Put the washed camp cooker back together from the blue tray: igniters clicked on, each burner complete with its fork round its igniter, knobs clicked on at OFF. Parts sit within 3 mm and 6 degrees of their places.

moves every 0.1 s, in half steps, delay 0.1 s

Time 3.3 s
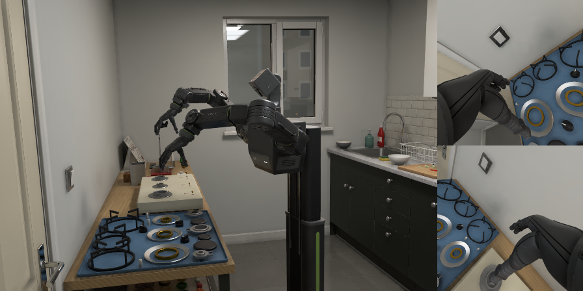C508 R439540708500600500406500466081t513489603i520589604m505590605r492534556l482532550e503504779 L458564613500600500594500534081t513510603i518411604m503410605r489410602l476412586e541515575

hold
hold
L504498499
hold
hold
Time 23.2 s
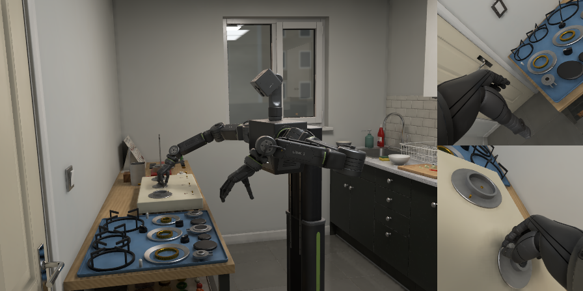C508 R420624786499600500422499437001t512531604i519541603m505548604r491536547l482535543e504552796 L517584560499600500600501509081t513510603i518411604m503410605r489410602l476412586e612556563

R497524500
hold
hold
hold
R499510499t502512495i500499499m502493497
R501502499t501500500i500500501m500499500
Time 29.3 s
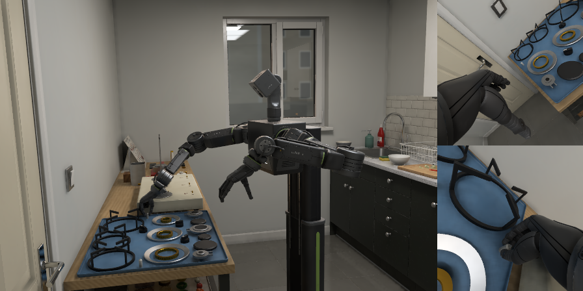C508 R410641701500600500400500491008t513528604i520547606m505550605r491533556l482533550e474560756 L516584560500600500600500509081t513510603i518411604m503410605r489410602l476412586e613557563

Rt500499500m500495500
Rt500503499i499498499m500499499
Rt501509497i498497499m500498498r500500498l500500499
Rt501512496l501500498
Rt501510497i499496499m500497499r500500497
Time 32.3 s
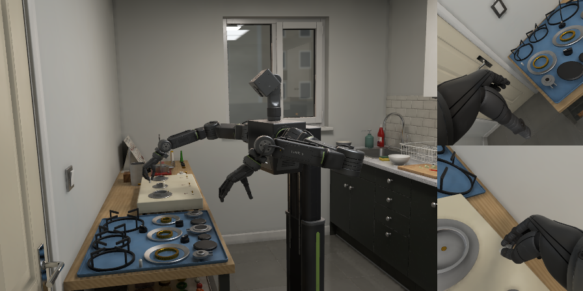C508 R404610762501600499405500468003t513530604i521543606m505548605r492536547l482535542e495547790 L516584560500600500600500509081t513510603i518411604m503410605r489410602l476412586e613556563

hold
R501504507
hold
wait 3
R503498497
hold
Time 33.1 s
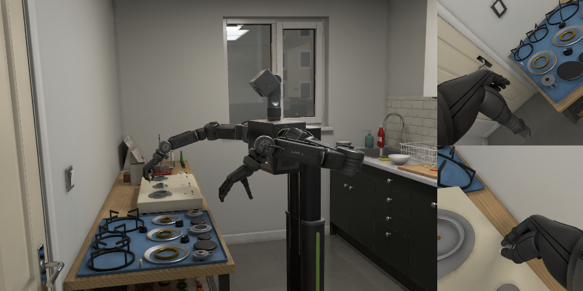C508 R404612766500600500406500466003t513530604i521543606m505548605r492536547l482535542e496549790 L516584560500600500600500509081t513510603i518411604m503410605r489410602l476412586e613556563

R503498497
hold
hold
B500497499
B501489495
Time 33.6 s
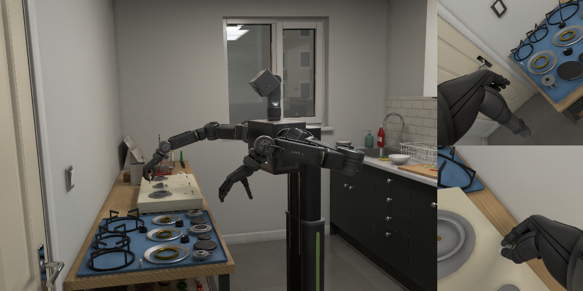C508 R404611765500600500406500466003t513530604i521543606m505548605r492536547l482535542e495549790 L516584560500600500600500509081t513510603i518411604m503410605r489410602l476412586e613556563

B503476490
R498504507499500499500 B504464484
B505453480
R497506511 B505445477
B505440475
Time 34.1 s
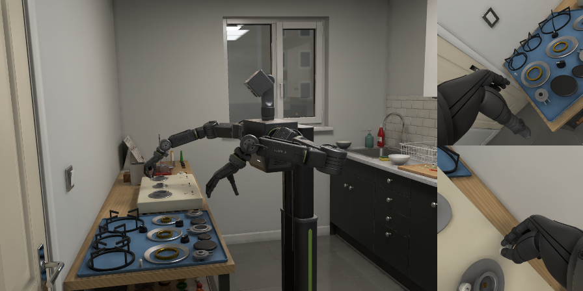C508 R401612789501600500404501471003t513530604i521543606m505548605r492536547l482535542e494549806 L503584579500600500600500504081t513510603i518411604m503410605r489410602l476412586e601556574

B505438473
B506438473
B506441475
B505448478
B504456481
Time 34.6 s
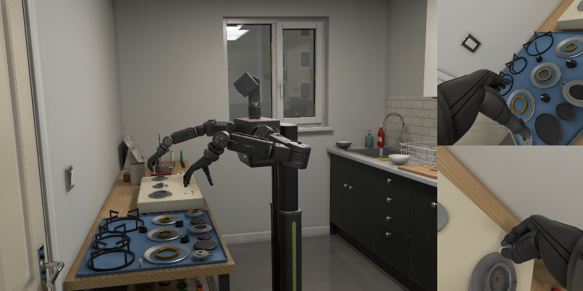C508 R398612836501600500402501480003t513530604i521543606m505548605r492536547l482535542e492549843 L480583617500600500600500495081t513510603i518411604m503410605r489410602l476412586e578556603

B503466485
B502478491
hold
hold
hold
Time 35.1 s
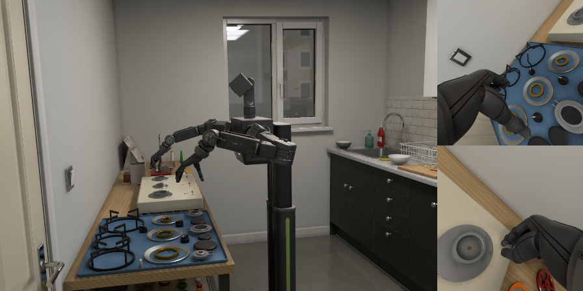C508 R399612854501600500401501484003t513530604i521543606m505548605r492536547l482535542e493548862 L472583632500600500600500491081t513510603i518411604m503410605r489410602l476412586e567557617

Rt501509497i499497499
hold
hold
hold
hold
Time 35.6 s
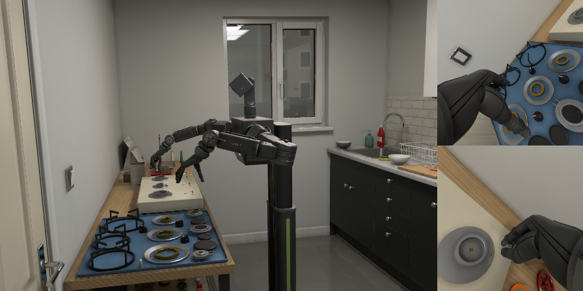C508 R399612853501600500401501484003t513530604i521544606m505548605r492536547l482535542e493549861 L472584631500600500600500491081t513510603i518411604m503410605r489410602l476412586e567556617

hold
hold
R503500497
R504504496
R504508496
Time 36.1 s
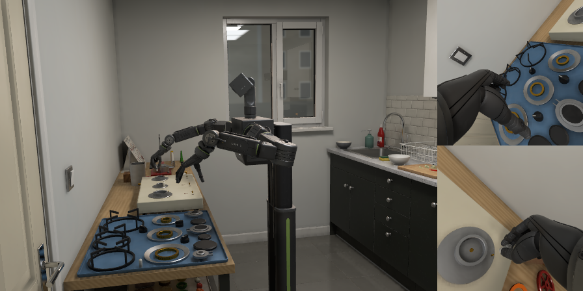C508 R399612853501600500401501484003t513530604i521544606m505548605r492536547l482535542e493549861 L472584631500600500600500491081t513510603i518411604m503410605r489410602l476412586e567556617

R504512496500502503500
R504512499
R504512499
R503512500500500500500
R503514500
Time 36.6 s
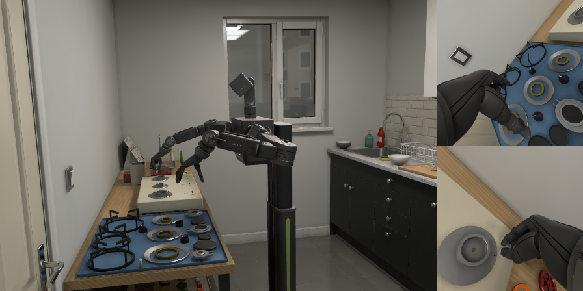C508 R399614852499600500401499485003t513530604i521544606m505548605r492536547l482535542e493549861 L472584631500600500600500491081t513510603i518411604m503410605r489410602l476412586e567556617

R503514500
R503512500
R503512500
R503512500
R501512499
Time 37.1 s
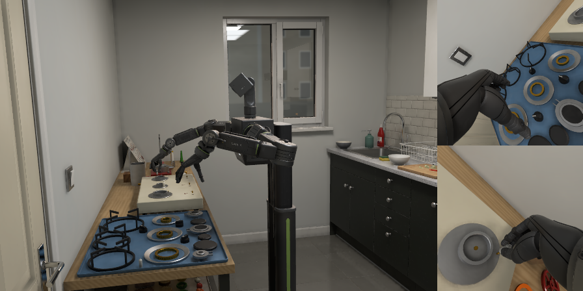C508 R399617852500600500401500485003t513530604i521544606m505548605r492536547l482535542e493550861 L472584631500600500600500491081t513510603i518411604m503410605r489410602l476412586e567556617

R501512499
R501512501
R501512501
R503512500
R503512500
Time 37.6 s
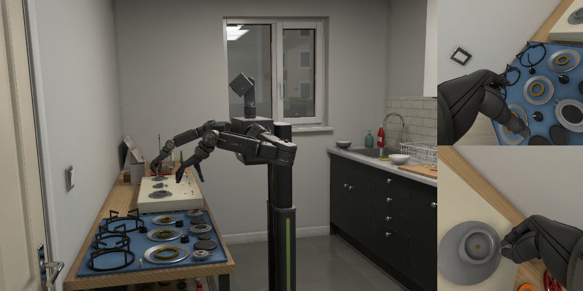C508 R399620852500600500401500485003t513530604i521544606m505548605r492536547l482535542e492551860 L472584631500600500600500491081t513510603i518411604m503410605r489410602l476412586e567556617

R503514500
R503498500
hold
hold
hold
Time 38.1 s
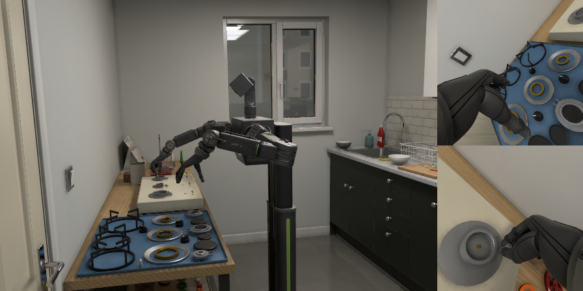C508 R399620852500600500401500485003t514531604i521544606m505548605r492536547l482535542e492551860 L472584631500600500600500491081t513510603i518411604m503410605r489410602l476412586e567556617

Rt500507498m500494498
hold
R501500501
R503502500
R503504497
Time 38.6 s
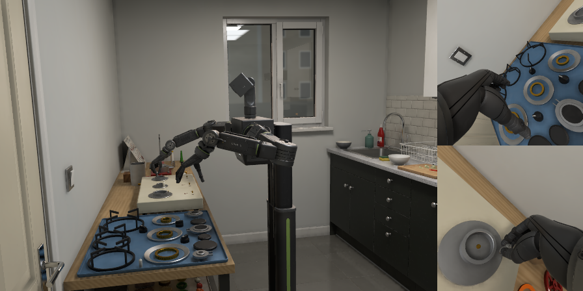C508 R399620852500600500401500485003t514530604i521544606m505548605r492536547l482535542e492551860 L472584631500600500600500491081t513510603i518411604m503410605r489410602l476412586e567556617

R503508497
R501510499
R503512500
R503514500
hold
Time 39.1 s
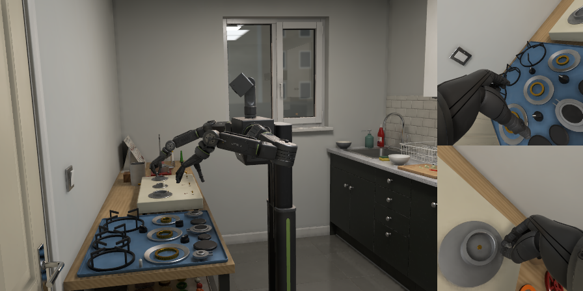C508 R399621852499600500401499485002t514531604i520542605m505548605r492536547l482535542e491551860 L472584631500600500600500491081t513510603i518411604m503410605r489410602l476412586e567556617

Rt498507498i499499500m499495498
hold
hold
hold
R501506499
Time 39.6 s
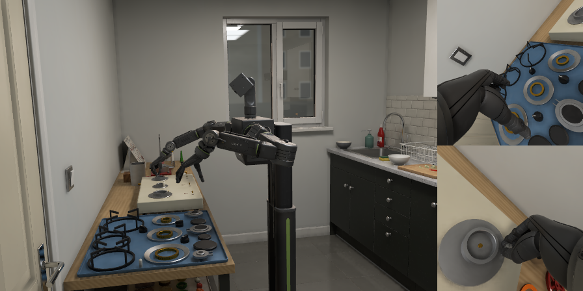C508 R399622852500600500401500485002t514530604i520543606m504548605r492536547l482535542e491552860 L472584631500600500600500491081t513510603i518411604m503410605r489410602l476412586e567556617

R503508497t499512495i499496498m500493497l500500501
R503510497t500516494i499494497m500492496
R503514497t500516493
R503516497i499497499m500491496
R503518497
R501518499
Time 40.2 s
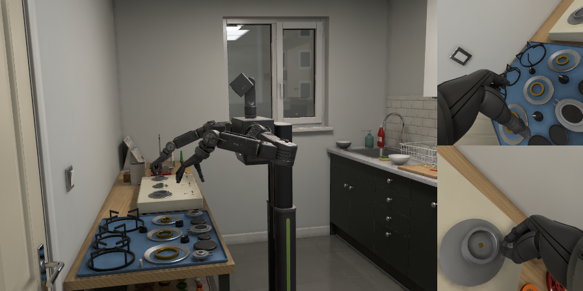C508 R399623852499600500401499485000t513532603i520541605m504548604r492536547l481535543e491552860 L472584631499600500600501491081t513510603i518411604m503410605r489410602l476412586e567556617

R501518499
Rt499514495i499496498m501492497
Rt501515495i498493497
hold
hold
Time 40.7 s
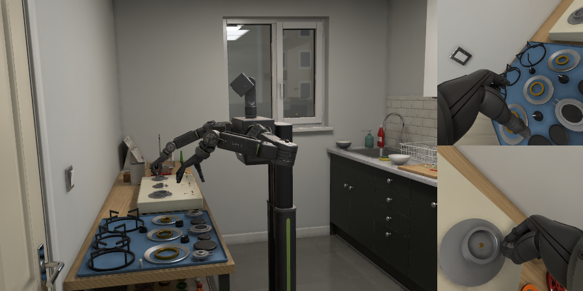C508 R399623852499600500401499485000t513531603i519541605m505548604r492536547l481535543e491552859 L473584631499600500600501491081t513510603i518411604m503410605r489410602l476412586e567556617

R503518500t501518493i498494497m499491497
R503514500i498494497
hold
R503514500
R503514500
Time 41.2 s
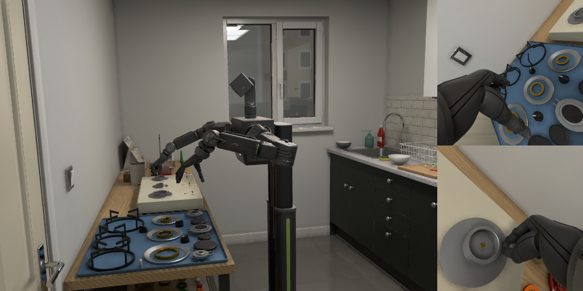C508 R399624852499600500401499485000t514532603i518540604m504548604r492536547l481535543e491553859 L472584631500600500600500491081t513510603i518411604m503410605r489410602l476412586e567556617

hold
Ri499492496
Ri499491496m500493497
hold
Rt502514494
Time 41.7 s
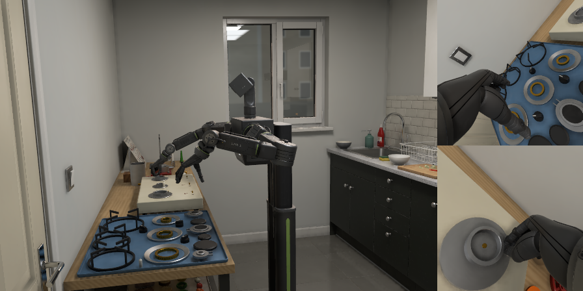C508 R399626851500600500401500484000t513536602i519541605m504545603r492536547l481535543e490553859 L472584631500600500600500491081t513510603i518411604m503410605r489410602l476412586e567556617

R504502502t501511495i498493497m500494498r500500501
R501500499t500501499i500502500m500501500r500499503l500500501
R503500497t499490502i501511501m501508502r500498507l500499503
Rt499486502i501515501m501511501r500499505l501498504
R501500499i501514500m501511501
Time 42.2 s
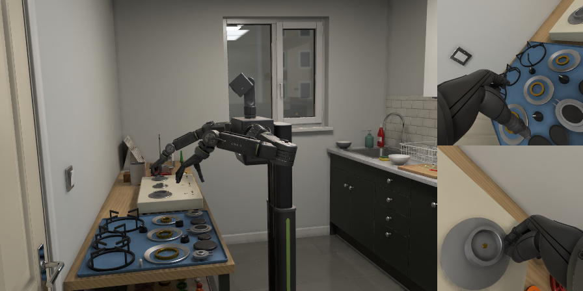C508 R399626851500600500401500485000t513535603i520543605m504548604r492535550l481535544e490553859 L472584631500600500600500491081t513510603i518411604m503410605r489410602l476412586e567556617

Rt500490501i500512500m501506500r500500502
R500496497t501493501i499509500m500502501l500500501
R501488499i499502500m500499500l500500501
R503476500t501495500i500498500m500499500r500500501l500500501
R503460500t502497500r500500501l500500501
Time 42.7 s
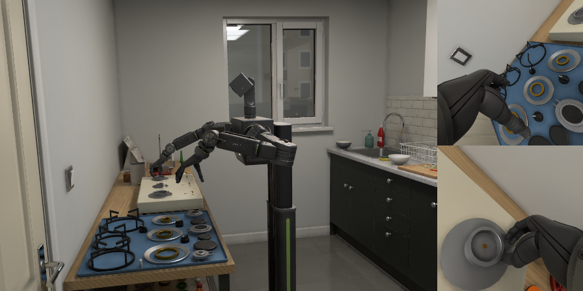C508 R399625851500600500401500485025t511521605i519560605m505557605r492534554l482533548e490553859 L472584631500600500600500491081t513510603i518411604m503410605r489410602l476412586e567556617

R503448500t502499500l500500501
R504440502t501501500l500500501
R506448506t500503500l500500501
R507462513t499504500
R504478513
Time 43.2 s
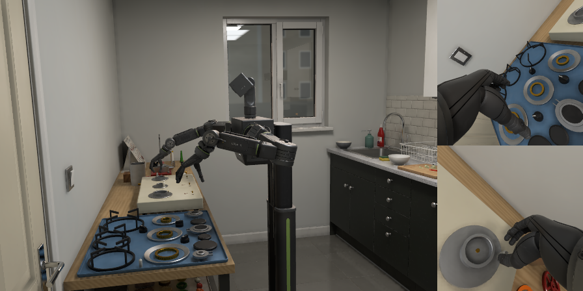C508 R399616851500600500401500485025t513519605i520557605m505557605r492534555l482533549e493550861 L472584631500600500600500491081t513510603i518411604m503410605r489410602l476412586e567556617

R504488510
hold
hold
hold
R501510501
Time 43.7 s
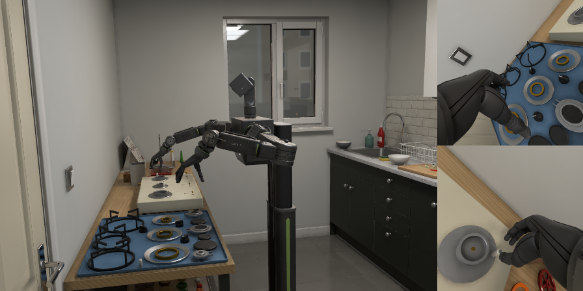C508 R399613853500600500401500485022t512522605i520557605m505557605r492534555l482533550e494550862 L472584631500600500600500491081t513510603i518411604m503410605r489410602l476412586e567556617

R503520503
R503534503
R501540501
R503538500
R501530499
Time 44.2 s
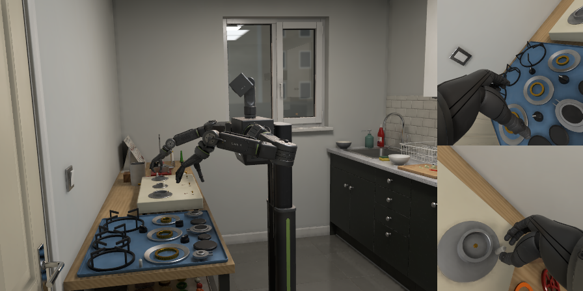C508 R399619853500600500401500485022t512522605i520557605m505557605r492534555l482533550e493551861 L472584631500600500600500491081t513510603i518411604m503410605r489410602l476412586e567556617

R503518500
hold
hold
Rt500503500i500499500m500497500
Rt500505500i500496500m500495500
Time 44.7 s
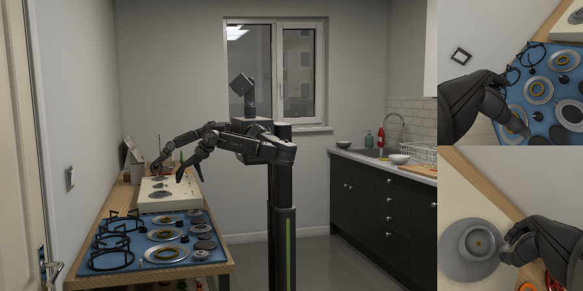C508 R399622853500600500401500485022t512522605i520557605m505557605r492534555l482533550e492552860 L472584631500600500600500491081t513510603i518411604m503410605r489410602l476412586e567556617

hold
Rt500505500i500496500m500495500
Rt500505500i500496500m500495500
Rt500505500i500496500m500495500
Rt500505500i500496500m500495500
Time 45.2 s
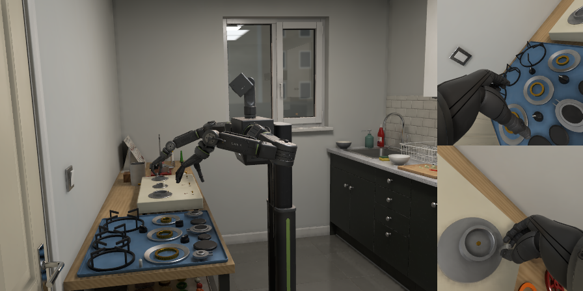C508 R399622853500600500401500485009t513529605i520551605m505550606r492534555l482533550e492552860 L472584631500600500600500491081t513510603i518411604m503410605r489410602l476412586e567556617

Rt500500499i500496500m500500499
Ri500496500
Ri500496500
Ri500495500
Rt500505499i499499500m500498500
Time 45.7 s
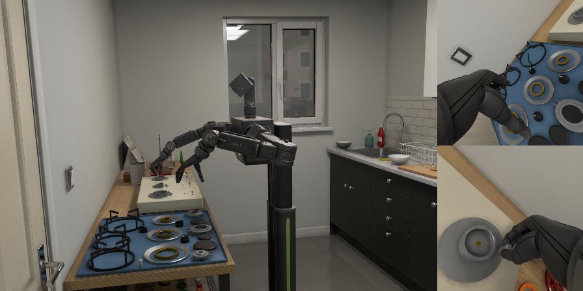C508 R399622853500600500401500485007t513528604i520546605m506550605r492534555l482533550e492552860 L472584631500600500600500491081t513510603i518411604m503410605r489410602l476412586e567556617

Rt501507498i499500499m500497499r500500498l501500499
Rt501506499m500498499l501500498
Ri499498499m500497499r500500497
Rt500505499i499496499l500500498
Rm499496499r500500498l500500498
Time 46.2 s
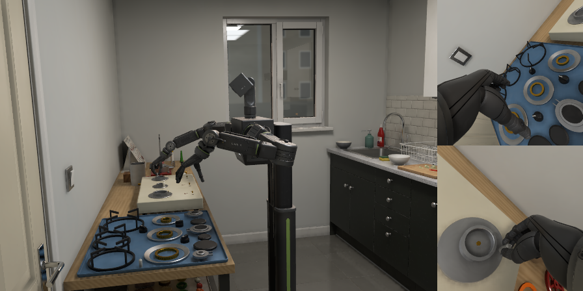C508 R399622853500600500401500485006t513530604i520547605m506549605r492534553l482533548e492552860 L472584631500600500600500491081t513510603i518411604m503410605r489410602l476412586e567556617

Rr500500498
Ri500497499l500501498
R503500500t500510497i499496498m500495498r499501498
R503504500t500512496i499495498m500494497l500501498
R503508500t500513496i499495498r500501498
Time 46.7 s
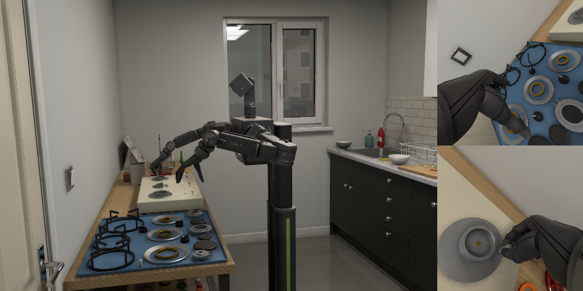C508 R399622853500600500401500485004t513530604i520546605m505548605r492534550l482534545e492552860 L472584631500600500600500491081t513510603i518411604m503410605r489410602l476412586e567556617

R503510500t500512496r500501498l500501498
R501512501t500514495i499494498m500493497
R501514501t500515494r500501498
R501516501t501517493i498493497m500491496
R501516501
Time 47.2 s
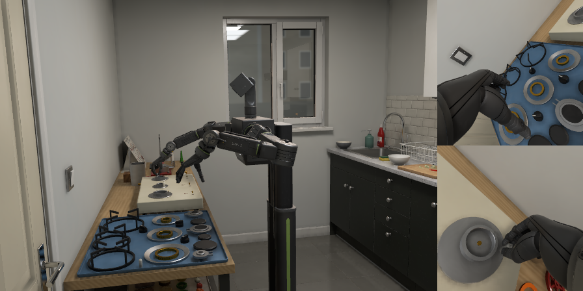C508 R399623853499600500401499485003t513531604i520545605m505548605r492536547l482535543e492553860 L472584631499600500600501491081t513510603i518411604m503410605r489410602l476412586e567556617

R501516501t501516494
Ri499494498
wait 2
R501506501t500509497i499497499m499495498
R503500500t499500500i499500500m500499500e494492500
R501498501t500499500i500501500m500501500
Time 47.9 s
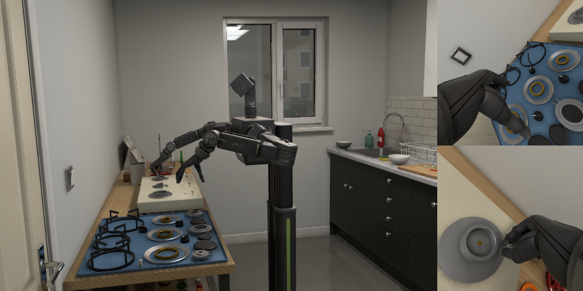C508 R399623853499600500401499485003t512531604i519545605m505548605r492536547l482535543e491553860 L472584631500600500600501491081t513510603i518411604m503410605r489410602l476412586e567556617

Rt500498500i500502500m501502500
R503500500t500498500i500503500m500503500
R503496500t500498500i500503500m500503500
R503490500t500494500i500510500m500507500r500499503l500498502
R503480500m500505500l500499502
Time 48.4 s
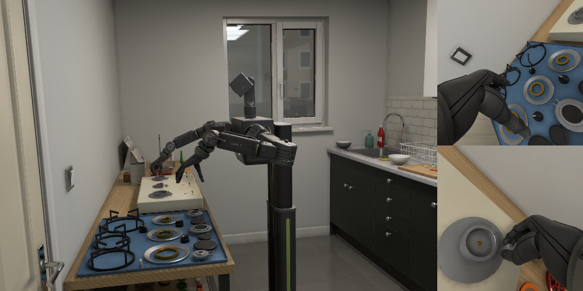C508 R399623853500600500401500485010t512527604i519548605m506552605r492536547l482535543e491552860 L472584631500600500600500491081t513510603i518411604m503410605r489410602l476412586e567556617

R501460499500502500500r500498506l500498505
R500440492500504500500l500500503
R489430460500512500500r500500503l500500502
R479436420500522500500r500500502l500500501
R467456388500532500500r500500502l501499503
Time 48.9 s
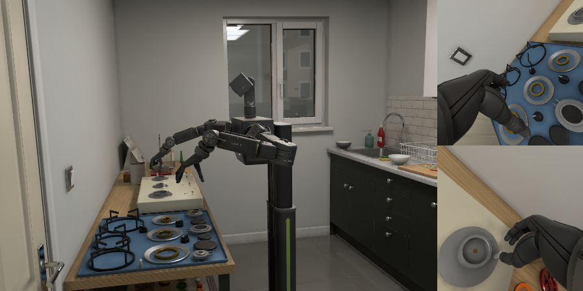C508 R398613850500600500401500488022t512522604i519556605m506556605r492534553l481534547e493549861 L472584631500600500600500491081t513510603i518411604m503410605r489410602l476412586e567556617

R462478368500538500500
R459498362500540500500l500500501e423484440
R460514363500542500500r500500501l500500501e417492430
R466530383501536501500
R475544408501530501500
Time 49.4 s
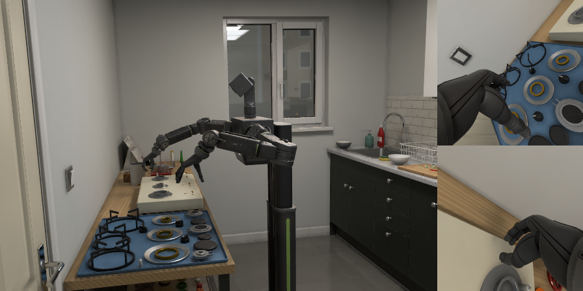C508 R390611824501600500401501514022t512522604i519556605m506556605r492534555l482533550e481546852 L472584631500600500600500491081t513510603i518411604m503410605r489410602l476412586e567556617

R484548440500522503500
R495544466499514501500
R499528487
R502514496
hold
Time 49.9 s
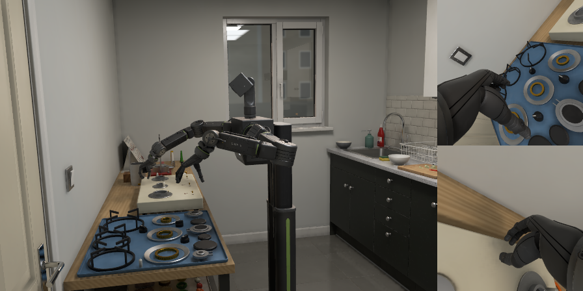C508 R387619813500600500404500527022t512522604i519556605m506556605r492534556l482533550e472549843 L472584631500600500600500491081t513510603i518411604m503410605r489410602l476412586e568556617

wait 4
R503500503
hold
R503500503
hold
hold
B500502501
B500509504
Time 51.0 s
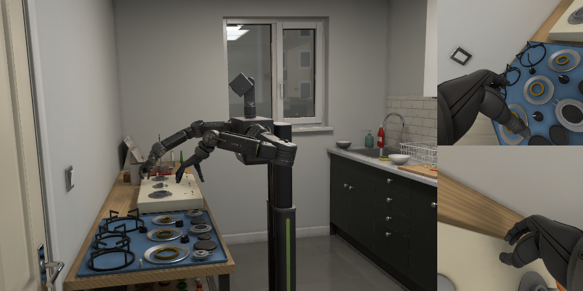C508 R387620813500600500404500527022t512522604i519556605m506556605r492534556l482533550e472550843 L472584631500600500600500491081t513510603i518411604m503410605r489410602l476412586e568556617

B499520509
B498531514
B498540518
B498548522
B497555525
